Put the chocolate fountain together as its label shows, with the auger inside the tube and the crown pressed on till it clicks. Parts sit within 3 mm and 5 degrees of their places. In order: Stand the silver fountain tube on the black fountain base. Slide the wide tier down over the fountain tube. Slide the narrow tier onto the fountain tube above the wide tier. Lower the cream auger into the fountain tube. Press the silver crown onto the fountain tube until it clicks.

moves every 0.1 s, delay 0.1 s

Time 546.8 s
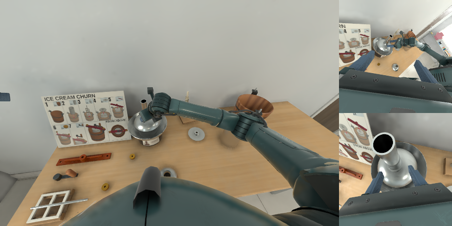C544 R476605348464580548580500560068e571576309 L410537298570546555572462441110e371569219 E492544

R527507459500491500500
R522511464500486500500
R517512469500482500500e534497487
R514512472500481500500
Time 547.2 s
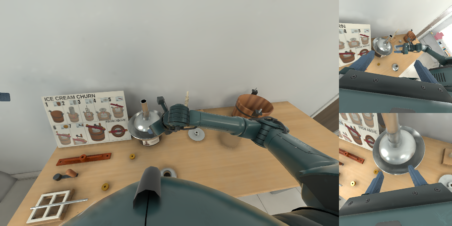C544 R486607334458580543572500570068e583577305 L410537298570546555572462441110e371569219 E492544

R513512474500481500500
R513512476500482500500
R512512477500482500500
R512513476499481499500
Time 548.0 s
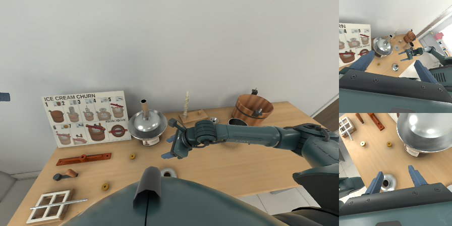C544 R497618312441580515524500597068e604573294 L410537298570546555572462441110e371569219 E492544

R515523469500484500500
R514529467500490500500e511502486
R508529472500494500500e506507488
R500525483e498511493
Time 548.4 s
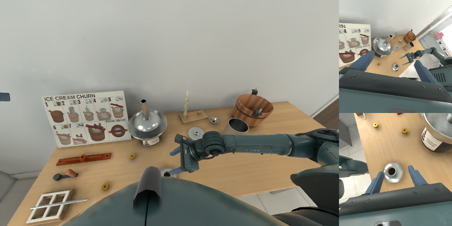C544 R504630297440580501501500600068e610573287 L410537298570546555572462441110e371569219 E492544

R496517493
R498509498
hold
hold
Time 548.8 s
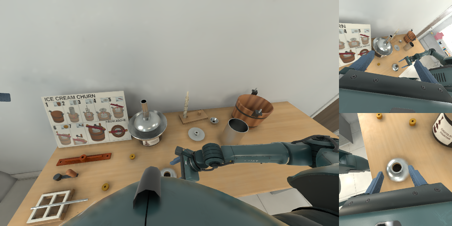C544 R503636294440580500500500600068e609576286 L410537298570546555572462441110e371569219 E492544

hold
R495508501
R490516501
R488520501
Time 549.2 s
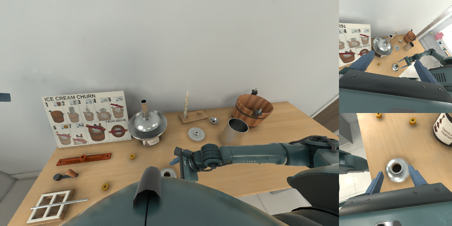C544 R502639295440580500500500600068e608577287 L410537298570546555572462441110e371569219 E492544

R488520501
R490518500
R492514500
R495508500
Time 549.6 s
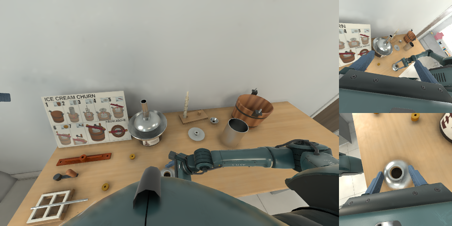C544 R497646295440580500500500600068e603583287 L410537298570546555572462442110e371569219 E492544

hold
hold
R500499500500500500460
R500499500500500500460
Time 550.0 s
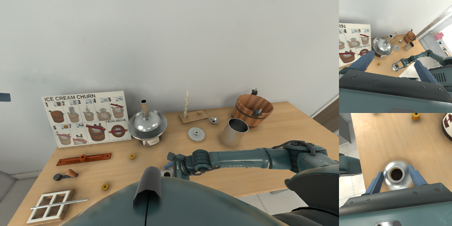C544 R496648295440580500500500600068e601584287 L410537298570546555572462441110e371569219 E492544

R500500500500500500460
R500500500500500500460
R500500500500500500460
R500501500500500500490
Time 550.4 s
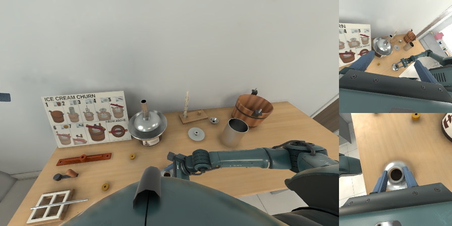C544 R496648295440580500500500600042e601584287 L410537298570546555572462441110e371569219 E492544

R500501500500500500490
R500501500500500500490
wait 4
R499489504
R497475508500501500500
R493461514500503500500e498486515
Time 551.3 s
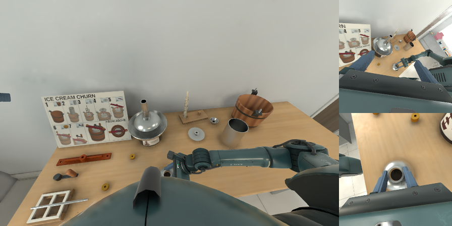C544 R496644296440580500500500600041e602584288 L410537298570546555572462442110e371569219 E492544

R491454519500505500500
R490449523500507500500
R490449524500510500500
R490449524500513500500
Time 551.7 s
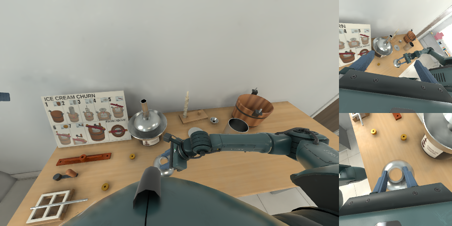C544 R492624304440580505509500600041e600577294 L410537298570546555572462442110e371569219 E492544

R490449525500514500500e487485519
R490450525500515500500e484484520
R490451527500516500500e481482521
R489452528500517500500e478480522
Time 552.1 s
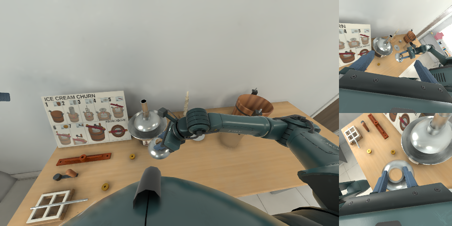C544 R487600316443580520533500594041e592569304 L410537298570546555572462442110e371569219 E492544

R488452530500517500500
R487454531500516500500
R487456534501516500500
R485459537501515500500
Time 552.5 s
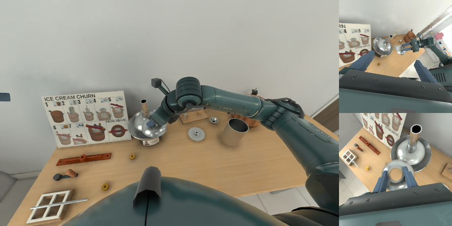C544 R483582328449580531552500585041e584562311 L410537298570546555572462442110e371569219 E492544

R483463540501514500500
R481470543500513501500
R480478546500511501500
R481494545501508500500
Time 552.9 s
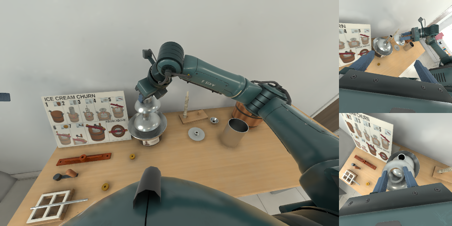C544 R475568345456580541569501573041e570553317 L410537298569546555572462442110e371569219 E492544

R483509539501505500500
R489519525
R496522510
R500515501
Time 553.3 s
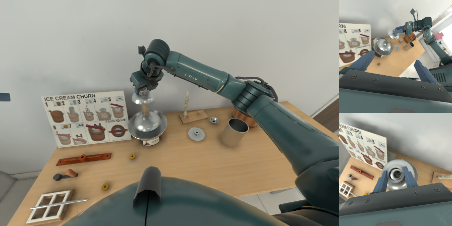C544 R469572359459580544573500568041e561551319 L410537298570546555572462442110e371569219 E492544

hold
hold
R500500500
R500501500
R499508500
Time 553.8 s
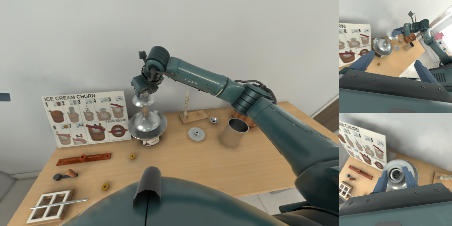C544 R469574359459580544573500568041e561553318 L410537298570546555572462442110e371569219 E492544

R497515500
R497518500
R498517499
R500516499
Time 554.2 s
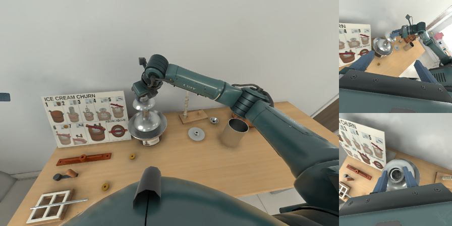C544 R468581359459580544573500568041e561557318 L410537298570546555572462442110e371569219 E492544

R500517499
R500522500
R500525500
R501523500
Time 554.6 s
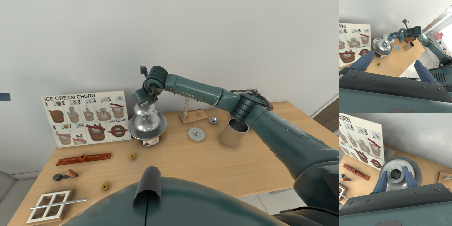C544 R468589359459580544573500568041e562560317 L410537298570546555572462442110e371569219 E492544

R500517500
R500513500
R500510499
R501506499
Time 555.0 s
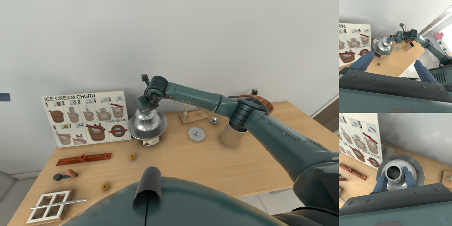C544 R468597359459580544573500568041e562564315 L410537298570546555572462442110e371569219 E492544

R500502500
R500501500
hold
R500501500500500500510
hold
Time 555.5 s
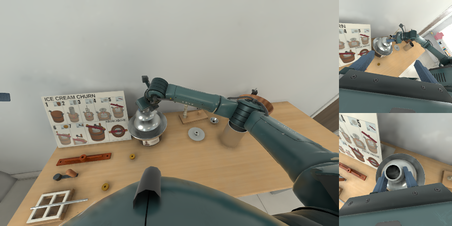C544 R468597359459580545573499568041e562565315 L410537298570546555572462441110e371569219 E492544

hold
hold
R501499499500500500511
R507493493
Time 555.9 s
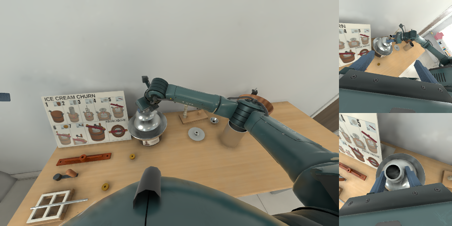C544 R468598359459580544573500568056e563565315 L410537298570546555572462441110e371569219 E492544

R514486488
R525479487
R536476493500501500476
R543480508500505501500
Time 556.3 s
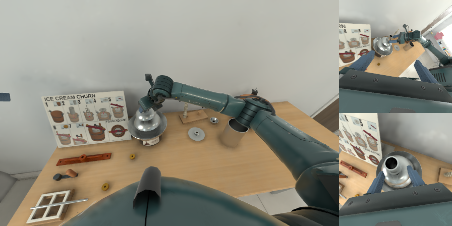C544 R474592355459580545573499568062e569563315 L410537298570546555572462441110e371569219 E492544

R545486522501510501500
R542491530501514501500
R537494530502517501500
R533496529502519500500
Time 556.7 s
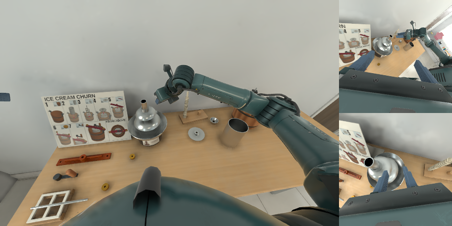C544 R492585362464578551581500558038e582561312 L410537298570546555572462441110e371569219 E492544

R531497528503519500500
R530497528503519501500
R531498528503519501500e505496499
R532498530503518501500
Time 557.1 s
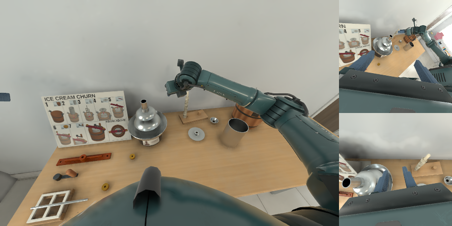C544 R507584374479576562594499533038e585560311 L410537298570546555572462441110e371569219 E492544

R535500533502517501500
R537504535502514501500
R536508534501509500500
R525514524501504500500
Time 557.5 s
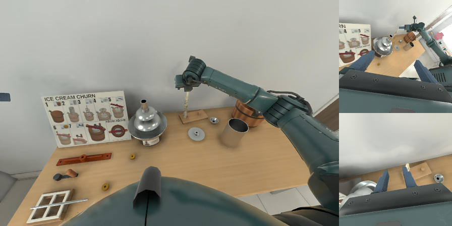C544 R521584388494574567600500509038e586559311 L410537298570546555572462442110e371569219 E492544

R513516513
R504511505
R501504502
hold
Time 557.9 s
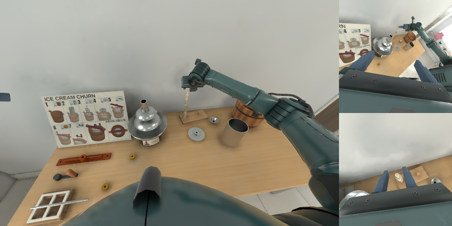C544 R529590395496573568600500506038e588561310 L410537298570546555572462442110e371569219 E492544

hold
R500508500
R499516500
R499520501
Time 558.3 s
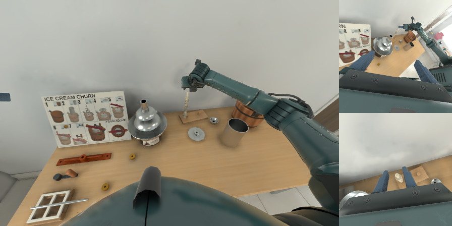C544 R529592395496573568600500506038e588562310 L410537298570546555572462441110e371569219 E492544

R499518502
R500517501
R500513501
R500508500
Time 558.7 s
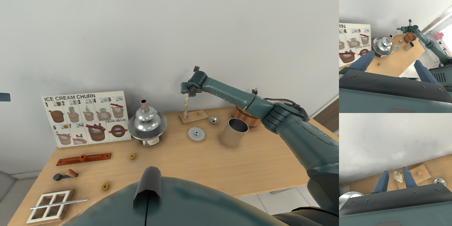C544 R529599396496573568600500506038e587564309 L410537298570546555572462442110e371569219 E492544

hold
hold
R500500500500500500462
hold
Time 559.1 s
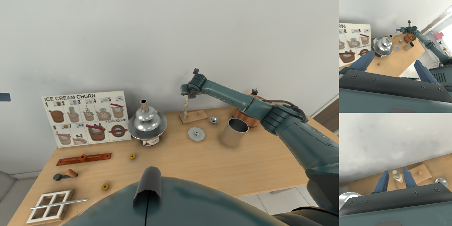C544 R529601396496573568600500506038e587565309 L410537298570546555572462441110e371569219 E492544

hold
hold
hold
hold
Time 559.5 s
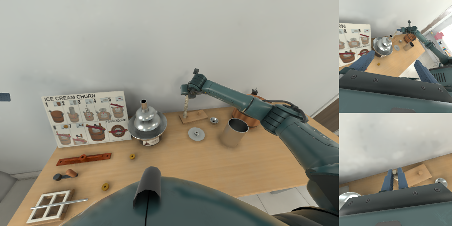C544 R529601396496573568600500506012e587565309 L410537298570546555572462442110e371569219 E492544

hold
hold
R500488500
R499474500
R494460496
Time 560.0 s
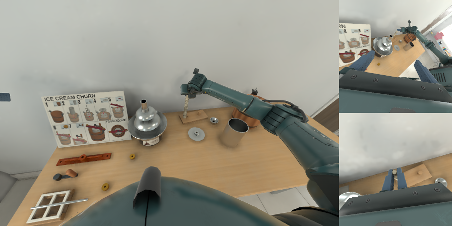C544 R528598396496573568600500506011e587563309 L410537298570546555572462442110e371569219 E492544

R487453492
R479451487500497500500
R474453484500495500500
R471454483500492500500e489478509
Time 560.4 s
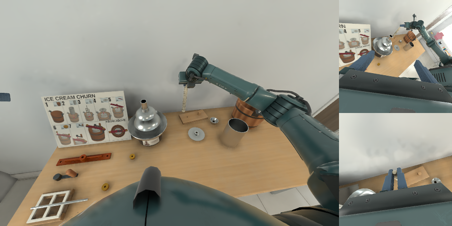C544 R523581393495573568600500507011e585558312 L410537298570546555572462441110e371569219 E492544

R469455482500491500500e489477508
R469457481500490500500
R467458480500489500500
R466459479500488500500
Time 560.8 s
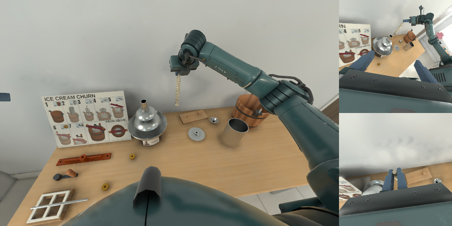C544 R510561385486573567598500520011e580548316 L410537298570546555572462442110e371569219 E492544

R464460478500488500500
R463463477500489500500
R461465476501489500500
R459469475501489500500
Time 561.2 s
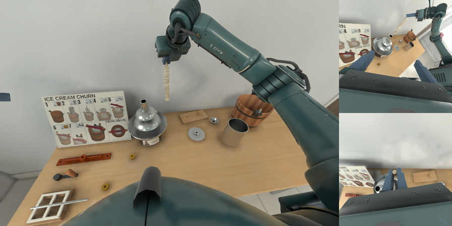C544 R495544375475573563593500537011e571539318 L410537298570546555572462442110e371569219 E492544

R458473474500491500500
R457477473500493500500
R459482475500495501500
R472496482500497501500
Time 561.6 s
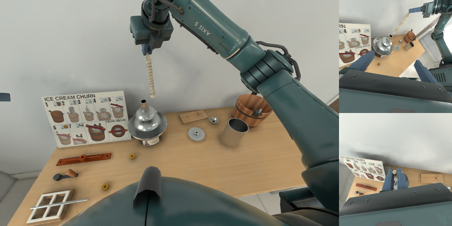C544 R475531363466573559587500550011e555530319 L410537298570546555572462442110e371569219 E492544

R486508491
R495509497
hold
hold
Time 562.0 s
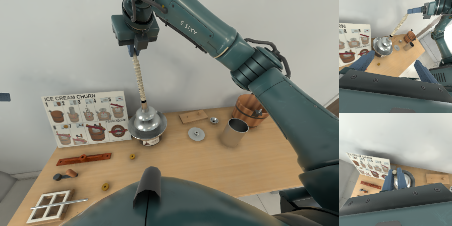C544 R469533359465573559586500551011e553531319 L410537298570546555572462442110e371569219 E492544

hold
hold
R501502500
R500503500
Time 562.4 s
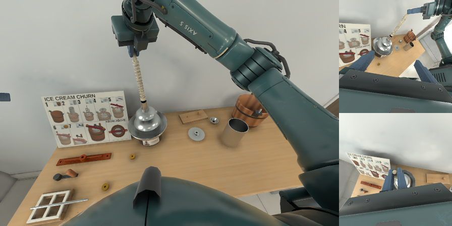C544 R469533359465573559586500551011e553531319 L410537298570546555572462442110e371569219 E492544

R500504500
R500505500
R500505500
R500504500
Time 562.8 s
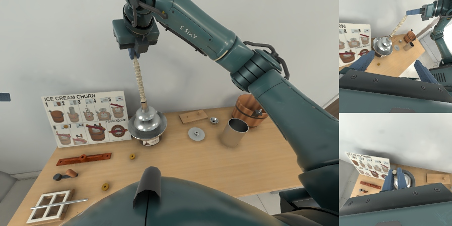C544 R469535359465573559586500551011e553532319 L410537298570546555572462441110e371569219 E492544

R500504500
R500504500
R500503500
hold
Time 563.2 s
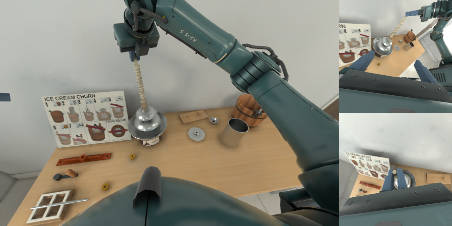C544 R469537359465573559586500551011e553533319 L410537298570546555572462442110e371569219 E492544

hold
hold
R500509500
R500519500500501500500
R500531500500503500500
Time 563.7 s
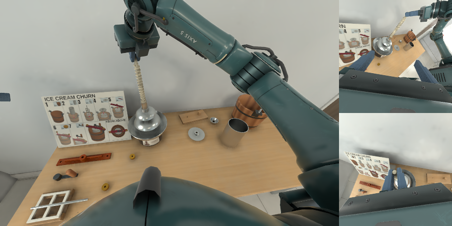C544 R469538359465573559586500551011e554534319 L410537298570546555572462441110e371569219 E492544

R500538500500505500500
R500542500500505500500
R500542500500505500500
R501543500500505500500
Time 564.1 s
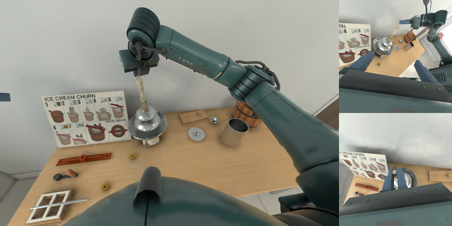C544 R469554359468573561589500546011e555542320 L410537298570546555572462442110e371569219 E492544

R500542499500504500500
R500538499499503500500
R500533500
R500526500500501500500
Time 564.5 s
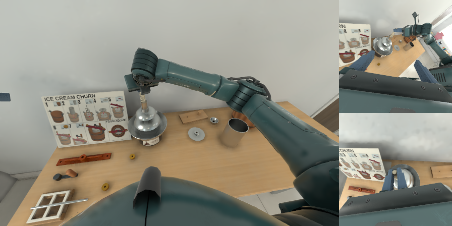C544 R469571359472573563591500540011e556551319 L410537298570546555572462442110e371569219 E492544

R500519500
R500514500
R500511500
R500509500
